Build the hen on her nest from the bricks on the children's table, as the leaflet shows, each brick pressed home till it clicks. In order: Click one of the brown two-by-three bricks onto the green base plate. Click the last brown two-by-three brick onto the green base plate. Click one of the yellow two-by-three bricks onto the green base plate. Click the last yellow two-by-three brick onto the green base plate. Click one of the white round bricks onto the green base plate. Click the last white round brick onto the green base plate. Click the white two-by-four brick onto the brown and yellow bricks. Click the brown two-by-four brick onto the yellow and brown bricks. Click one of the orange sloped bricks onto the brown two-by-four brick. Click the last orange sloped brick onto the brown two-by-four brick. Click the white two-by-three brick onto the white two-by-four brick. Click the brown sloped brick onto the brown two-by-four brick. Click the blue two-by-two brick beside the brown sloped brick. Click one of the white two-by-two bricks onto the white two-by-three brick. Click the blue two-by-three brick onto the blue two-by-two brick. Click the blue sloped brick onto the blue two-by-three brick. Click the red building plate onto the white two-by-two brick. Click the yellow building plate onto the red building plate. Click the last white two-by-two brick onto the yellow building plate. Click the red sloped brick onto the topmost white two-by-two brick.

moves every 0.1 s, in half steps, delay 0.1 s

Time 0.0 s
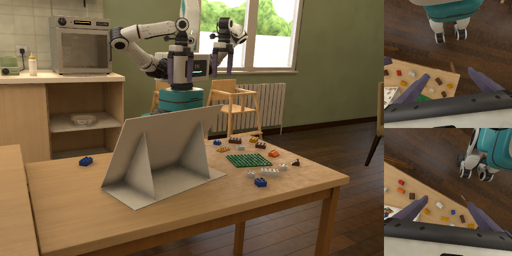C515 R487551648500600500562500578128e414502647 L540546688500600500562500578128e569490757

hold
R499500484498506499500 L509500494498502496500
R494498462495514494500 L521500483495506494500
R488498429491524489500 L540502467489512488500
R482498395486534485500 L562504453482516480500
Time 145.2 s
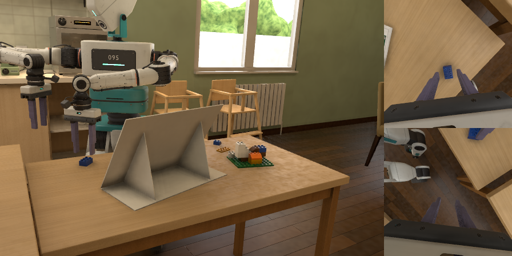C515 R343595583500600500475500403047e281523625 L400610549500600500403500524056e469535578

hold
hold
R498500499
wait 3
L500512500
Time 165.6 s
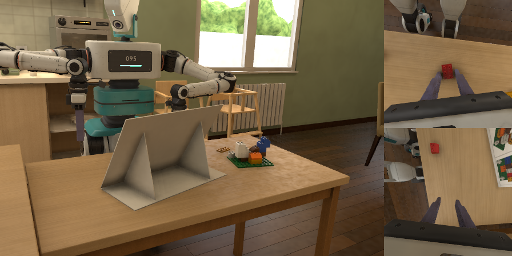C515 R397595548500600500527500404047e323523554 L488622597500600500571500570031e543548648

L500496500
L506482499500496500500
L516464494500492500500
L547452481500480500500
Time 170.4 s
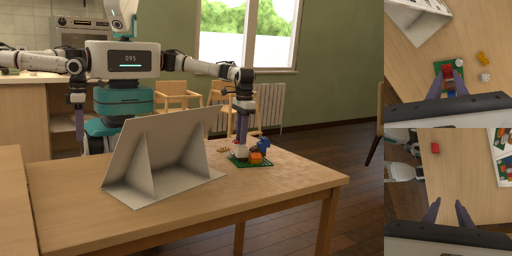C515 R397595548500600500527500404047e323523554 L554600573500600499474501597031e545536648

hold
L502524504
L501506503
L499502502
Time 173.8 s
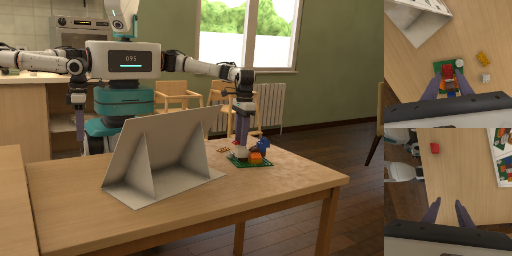C515 R397595548500600500527500404047e323523554 L553601572500600499474501597046e545537648

L502496501
L501480503
L496464509501496498510
L489464541503482499500
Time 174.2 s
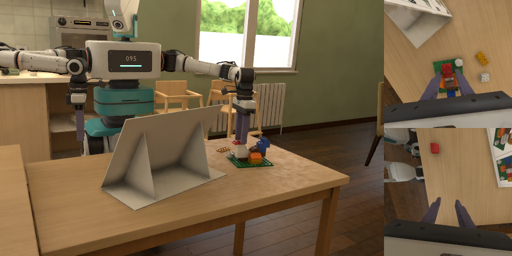C515 R398595548500600500527500404047e323523554 L553597574500600499473501596056e546535649

L479474576502470501500
L475502597500462500500e523494596
L470528603500458500500
L471540602502458501500
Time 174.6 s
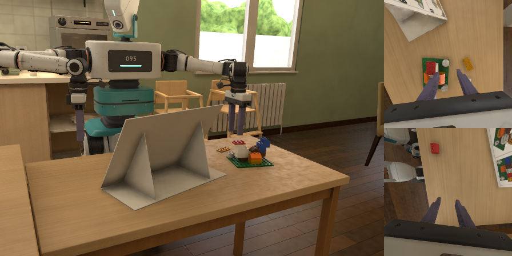C515 R397595548500600500527500404047e323523554 L548597593501600499448501585056e550534668

L473546596501462503500
L477548576501470503500
L484546555502478501500
L491540530502488501500
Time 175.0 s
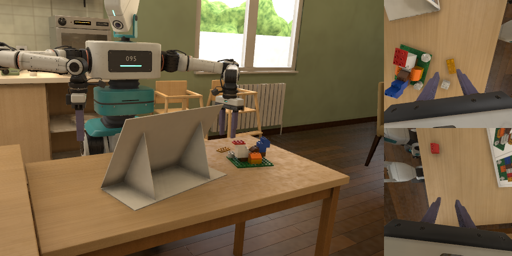C515 R397595548500600500527500404047e323523554 L543607610501600499429501571056e550535685

L496528512
L499514502
hold
hold
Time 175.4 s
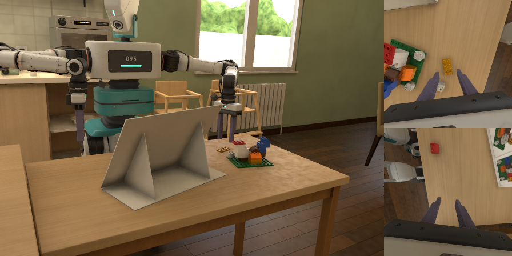C515 R397595548500600500527500404047e323523554 L542611611500600500428501569056e549536686

hold
L500516500
L500532500500498500500
L500540500
L500542500
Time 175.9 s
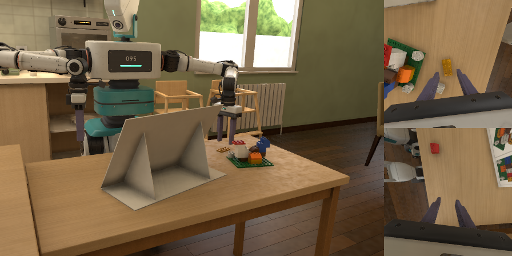C515 R398595548500600500527500404047e323523554 L542615611500600500427500569056e549537685

L500534500
L500520500500500500460
L500508500500500500460
L500504500500500500460
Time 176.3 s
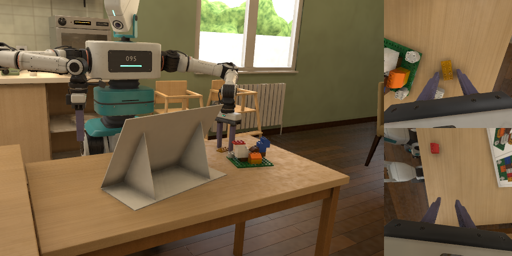C515 R398595548500600500527500404047e323523554 L542621611500600500427500569055e549539684

L500502500500500500460
L500500500500500500490
L500500500500500500490
L500496500500500500490
L501478498
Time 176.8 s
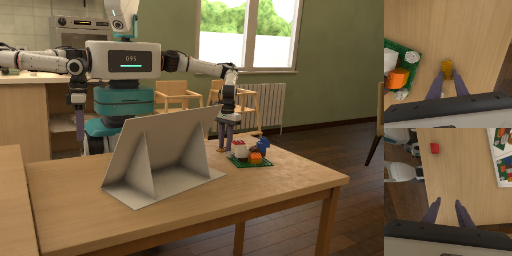C515 R397595548500600500527500404047e323523554 L542622611500600500427500569031e549539685

L503454492500504500500
L508430467500514500500
L515416440500524500500
L521418417502532501500e504488420
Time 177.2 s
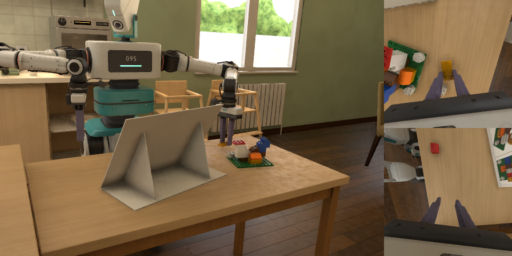C515 R397595548500600500527500404047e323523554 L544609606500600500433500574031e550537679

L524430405500538500500e499482402
L526438399498540499500
L525446401499540497500
L522474411499536497500
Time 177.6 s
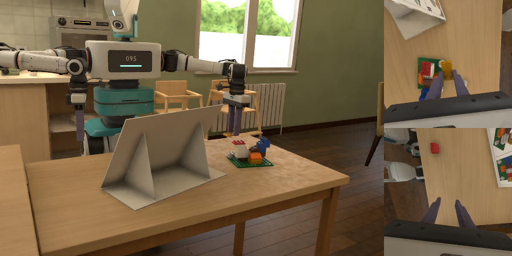C515 R397595548500600500527500404047e323523554 L549594585499600500457499590031e548533657

L518502428498528499500
L513522460498516499500
L506528487
L503520499
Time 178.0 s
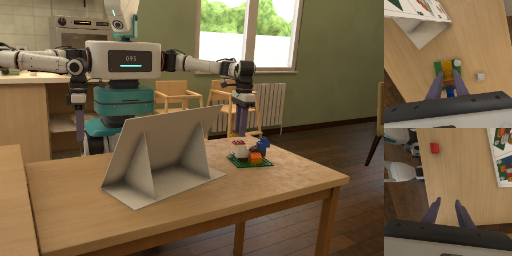C515 R397595548500600500527500404047e323523554 L552594572499600501474499596031e545533647

hold
hold
hold
L498506499
L498512499
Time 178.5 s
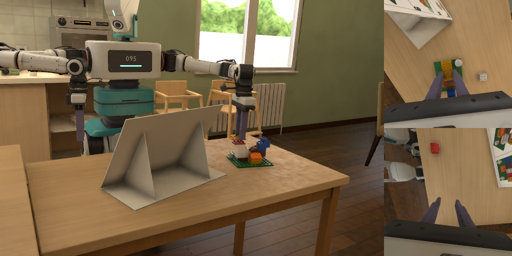C515 R397595548500600500527500404047e323523554 L552596572500600500473500596031e545534647

L498512499
L500512500
L500516500
L502522501
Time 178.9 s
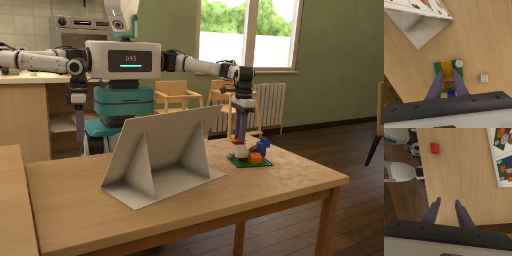C515 R397595548500600500527500404047e323523554 L552598572500600500473500596031e545535647

L503536502
L507546505
L505542506
hold
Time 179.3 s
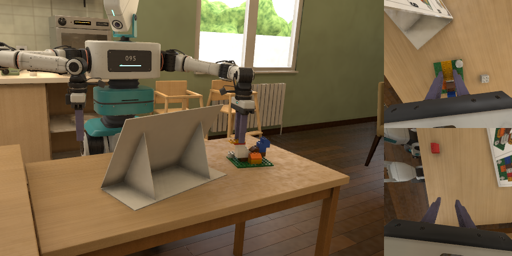C515 R397595548500600500527500404047e323523554 L552599572500600499474501596031e545536647

L505542506
hold
hold
L503522502503500499500
L500506500500500500515
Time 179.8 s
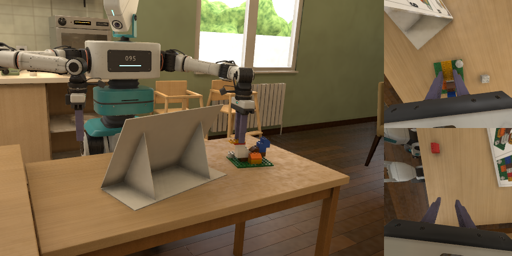C515 R397595548500600500527500404047e323523554 L552599572500600499474501596031e545536647

L500502500
hold
hold
L500500500
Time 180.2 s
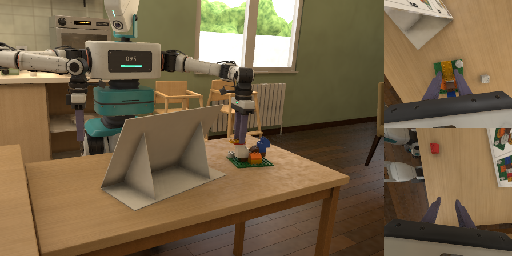C515 R397595548500600500527500404047e323523554 L552600572500600499474501596046e545536648

hold
L500496500
L501478503
L502462511503500499510
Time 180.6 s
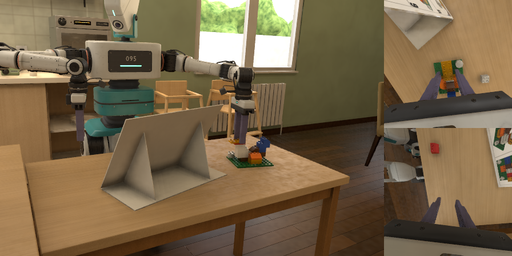C515 R398595548500600500527500404047e323523554 L552597572500600498474501596046e545535648

L509466547
L517482585502502501500
L523508608
L522532610500502500500
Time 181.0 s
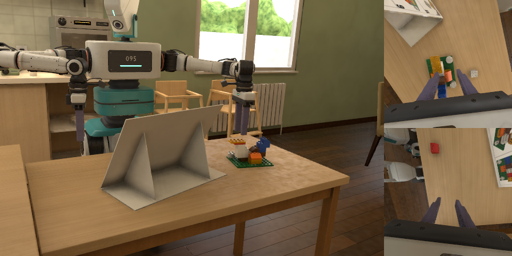C515 R398595548500600500527500404047e323523554 L555594589500600500474501597056e550533664

L521544607502504501500
L520546601
L515548583502502501500
L511548561
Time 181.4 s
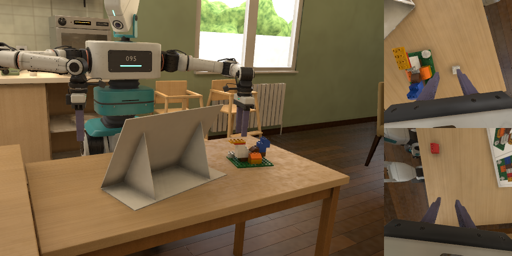C515 R398595548500600500527500404047e323523554 L559604610500600500477500597056e550534685

L508540535
L504530515
L501516506500500500500
hold
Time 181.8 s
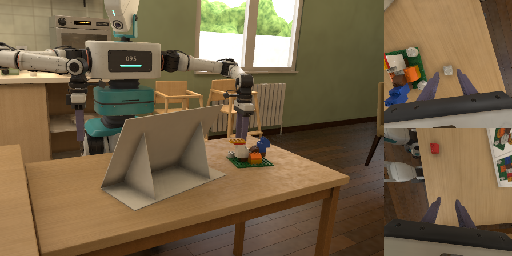C515 R397595548500600500527500404047e323523554 L560610615500600500477500597056e549534689

hold
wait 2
L501514498
L501528498
L500536500
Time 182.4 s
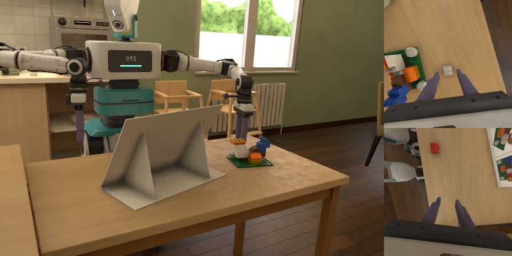C515 R397595548500600500527500404047e323523554 L561613615500600500477500597056e549535689

L498538499
L498530499
L500518500500500500460
L502510501500500500460
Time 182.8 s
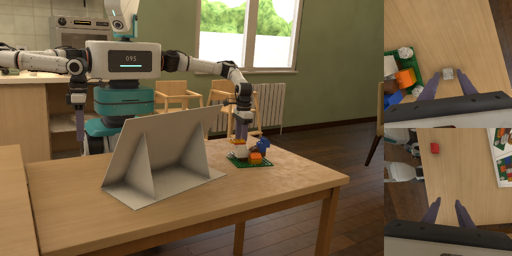C515 R398595548500600500527500404047e323523554 L560620615500600500477500597056e549537688

L500504500500500500460
hold
L500498500500500500460
L500498500500500500469
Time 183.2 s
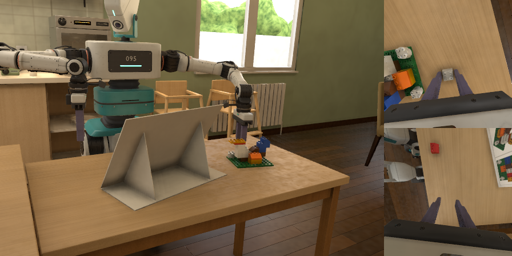C515 R397595548500600500527500404047e323523554 L560620615500600500477500597031e549537688

L500496500
L501478496
L497454486
L491434460500498500500
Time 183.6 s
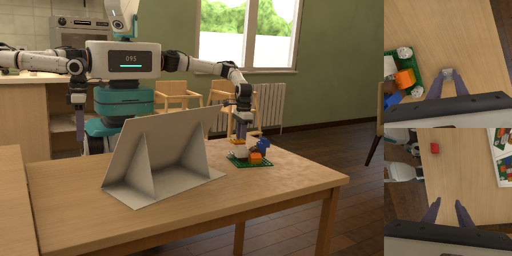C515 R398595548500600500527500404047e323523554 L561617614500600500477500597030e549536687

L487420430e508490440
L485422409e506488417
L484432399500498500500
L481438397
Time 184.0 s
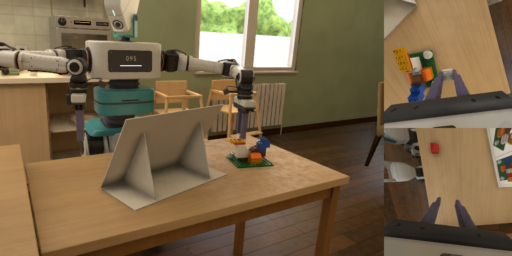C515 R397596548500600500527500404047e323523554 L558600598500600500476500597030e550534670

L481444397499498497500
L484464407499498497500
L487486423
L495508455
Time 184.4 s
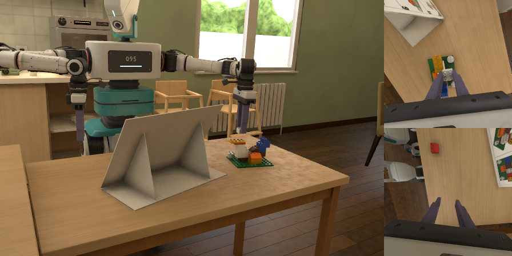C515 R397595548500600500527500404047e323523554 L554590577500600501474499597030e546532648

L500522483
L499518497
hold
hold
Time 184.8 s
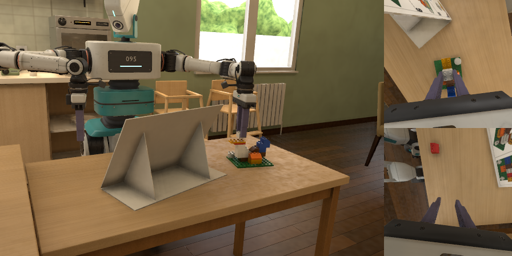C515 R398595548500600500527500404047e323523554 L553593573500600500474500597030e545533647

hold
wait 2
L500506500500498500500
L498512499
L498512499
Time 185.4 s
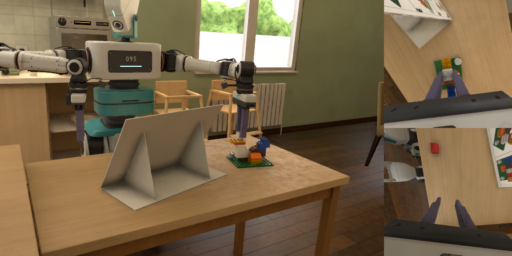C515 R397595548500600500527500404047e323523554 L553594573500600500473500596030e545533647

L500510500
L500514500
L500518500
L502524501
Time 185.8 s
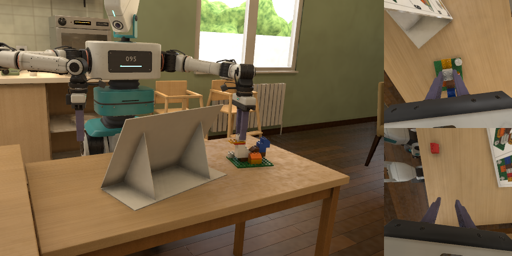C515 R397595548500600500527500404047e323523554 L553596572500600500473500596030e545534647

L502532504
L502530504
hold
hold
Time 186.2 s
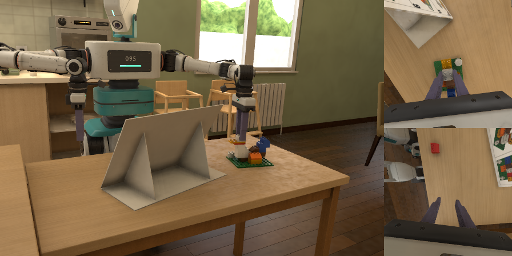C515 R397595548500600500527500404047e323523554 L553597572500600499473501596030e545535647

R484500489 L502516501
R463500479 L500504500500500500516
R446500473 L500502500
R441500469 L500496500
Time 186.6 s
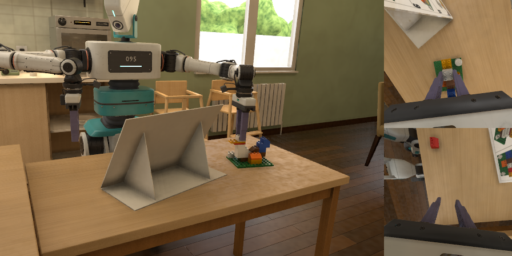C515 R390595544500600500527500404047e316525559 L553597572500600500473500596030e545534647

R451500476 L500476500
R469500486 L498448499500500500510
R486500493 L487420501502504501500
L467408502502510501500
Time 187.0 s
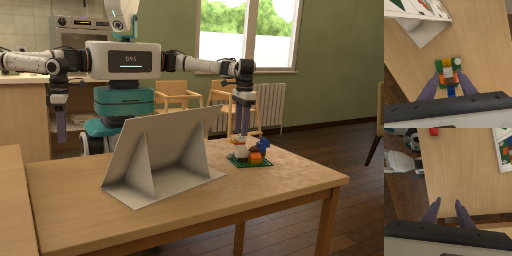C515 R382595540500600500527500404047e311526564 L552586572500600500475500597056e545530646

L429438504500524500500
L393482507500536500500
L379512509502540501500
L375524509502542501500
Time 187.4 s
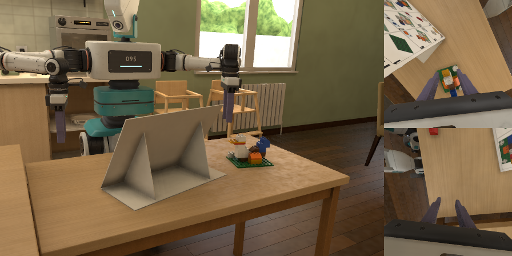C515 R382595540500600500527500404047e311526564 L531579574501600500498500600056e545528646

L376526507502542501500
L376526507501542503500
L375528509501542503500
L375526509502542501500e474506453
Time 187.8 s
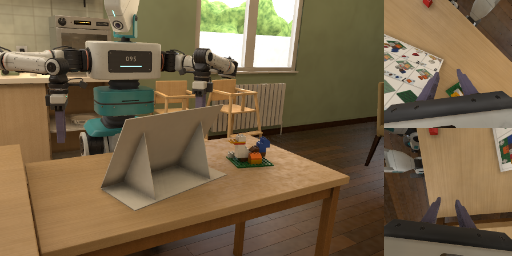C515 R382595540500600500527500404047e311526563 L504584575501600500531500595056e541532638

L376526507502542501500e465510445
L378524508499540502500e461512444
L378526508499540502500e455516442
L379524506501542503500e445516438
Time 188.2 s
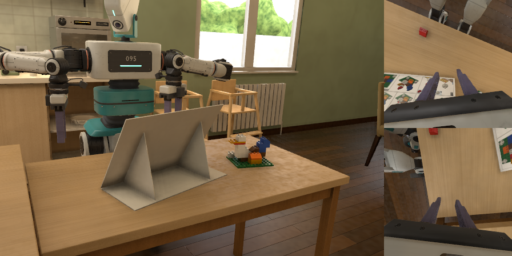C515 R382596540500600500527500404047e311525563 L476590577501600499559500581056e532534625

L378524508502542501500
L379526509500540500500
L381532508499540502500
L389540506501538503500
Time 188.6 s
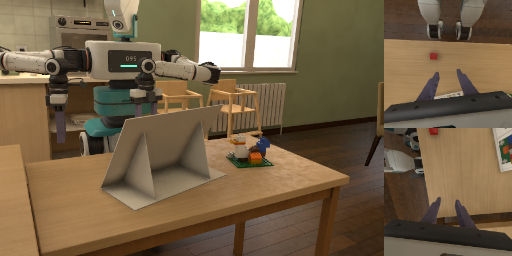C515 R382595540500600500527500404047e311525563 L449596579501600500582499558056e516537611

L416552505499528502500
L446562504499518502500
L477552501
L493536500
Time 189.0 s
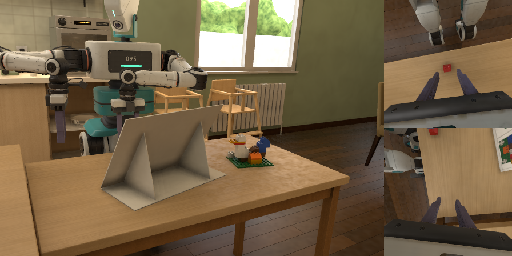C515 R382596540500600500527500404047e311525563 L436608579501600500589499545056e506543606

L500518500
hold
hold
L501500498
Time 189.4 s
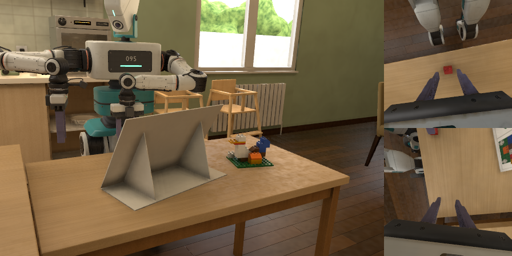C515 R382595540500600500527500404047e311525563 L436610579500600500589500545056e506544607

hold
hold
R499500502
L502500501
hold
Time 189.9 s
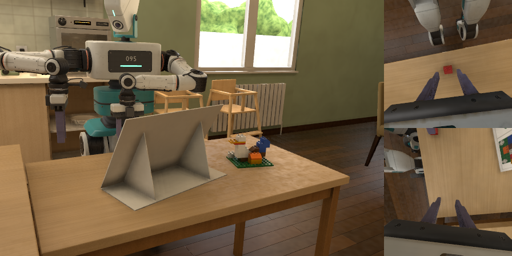C515 R382596540500600500527500404047e311525564 L436610579500600500589500545056e506544607

hold
hold
L500514500
L500528500
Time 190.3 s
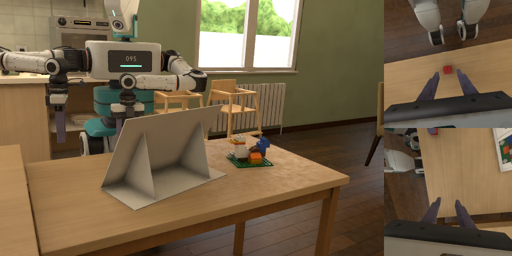C515 R382595541500600500527500404047e311525564 L436612579500600500589500545056e506545607

L500536500500502500500
L499538502
L499528502
L500518500500500500460
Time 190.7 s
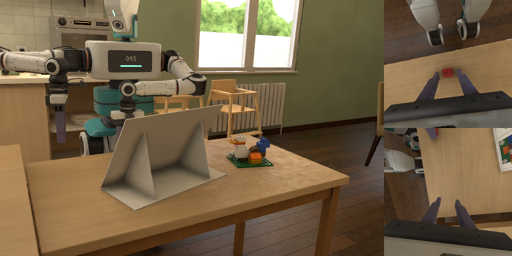C515 R382596540500600500527500404047e311525564 L436619580500600500590500544056e506548608

L500508500500500500460
L500502500500500500460
hold
L500500500500500500463
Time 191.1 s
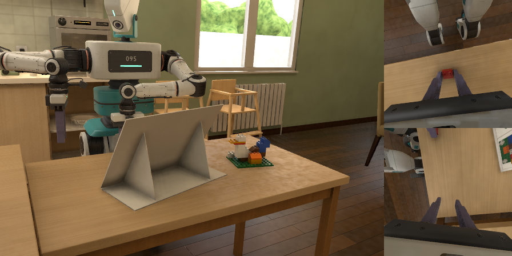C515 R382596540500600500527500404047e311525564 L436620580500600500590500544031e505549608

hold
L500496500
L500478500
L506454499500498500500
L536434498500488500500
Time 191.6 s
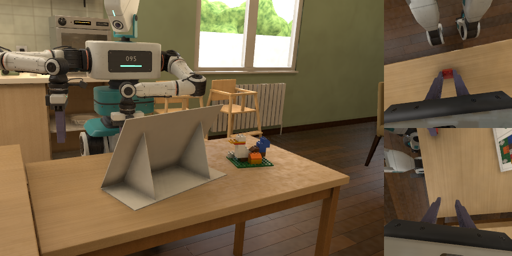C515 R382596540500600500527500404047e311525564 L436617580500600500590500544030e506546607

L566426497500478500500
L591438495502470501500
L607456493503464499500
L615466492501462498500
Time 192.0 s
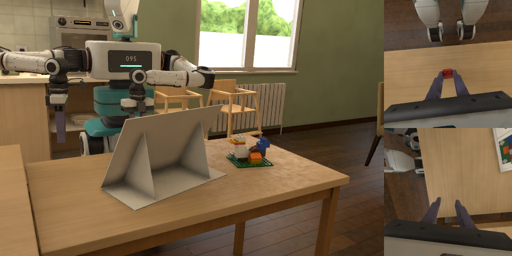C515 R382596541500600500527500404047e311525564 L452602579499600500580501560030e521539615

L615470492501460498500
L614470493501460498500
L615470492501462498500
L615470492500462500500
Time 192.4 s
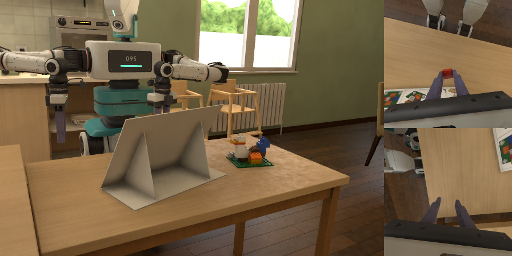C515 R382596540500600500527500404047e311525564 L478595577500600500558500582030e535535629

L615470492500462500500
L617470493501462498500
L618470491499460497500
L615470492499460497500
